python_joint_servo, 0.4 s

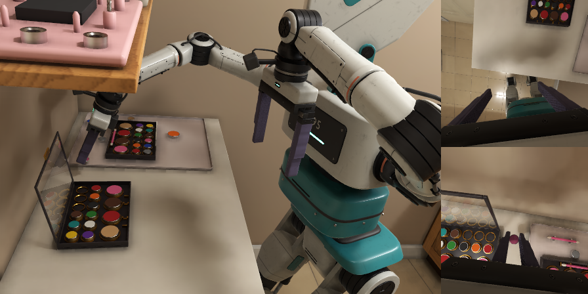R joints 106 47 -115 78 -93 64 48, 638 -366 76, 38 -10 -92, -27 -96 0, 25. L joints 126 25 -79 109 -50 101 -89, 291 64 293, 0 0 -100, 0 -100 0, 128. Torso joints 302. Base. Camera 713 643 683, -40 -78 -49, -91 40 11
right.servo_j([1.857, 0.820, -2.012, 1.354, -1.626, 1.110, 0.835])
right.gripper.move(0.025)
left.servo_j([2.200, 0.441, -1.387, 1.904, -0.871, 1.771, -1.549])
left.gripper.move(0.128)
torso.move(0.302)
base.move(0.000, 0.000, 0.000)

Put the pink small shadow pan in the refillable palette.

right.servo_j([1.806, 0.595, -1.969, 1.281, -1.635, 1.134, 0.972])
right.gripper.move(0.000)
